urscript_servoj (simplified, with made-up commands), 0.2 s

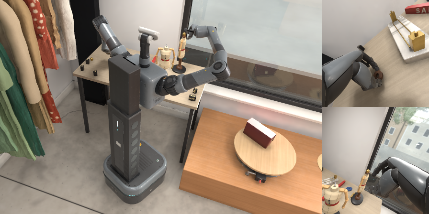R joints 120 78 -90 106 -63 36 -151, 510 26 472, 14 47 -87, 80 46 38, 18, tips 16 23 123, 26 70 125, 6 44 75, -13 40 67. L joints -4 126 -58 99 -126 -9 -102, 321 629 26, 3 1 -100, -90 -43 -3, 15, tips 15 -23 123, 25 -63 125, 6 -44 66, -13 -42 58. Torso joints 577. Base. Camera -967 -1008 1428, 56 47 -68, 69 -72 8
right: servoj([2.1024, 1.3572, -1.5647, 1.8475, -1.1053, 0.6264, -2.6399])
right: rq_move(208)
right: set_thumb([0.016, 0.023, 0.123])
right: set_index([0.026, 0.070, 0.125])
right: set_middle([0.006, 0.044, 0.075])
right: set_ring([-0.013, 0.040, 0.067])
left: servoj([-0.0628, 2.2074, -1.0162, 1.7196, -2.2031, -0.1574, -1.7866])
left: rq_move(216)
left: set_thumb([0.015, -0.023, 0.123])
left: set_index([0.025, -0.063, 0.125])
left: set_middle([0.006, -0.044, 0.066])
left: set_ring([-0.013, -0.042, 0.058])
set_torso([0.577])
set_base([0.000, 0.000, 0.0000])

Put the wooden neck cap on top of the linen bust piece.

right: servoj([2.1027, 1.3577, -1.5648, 1.8484, -1.1059, 0.6260, -2.6393])
right: set_thumb([0.017, 0.023, 0.123])
right: set_index([0.025, 0.069, 0.125])
left: servoj([-0.0310, 2.2825, -1.0361, 1.7627, -2.1688, -0.1910, -1.7681])
left: rq_move(255)
left: set_thumb([0.017, -0.029, 0.122])
left: set_index([0.024, -0.056, 0.123])
set_base([0.000, 0.000, -0.0003])
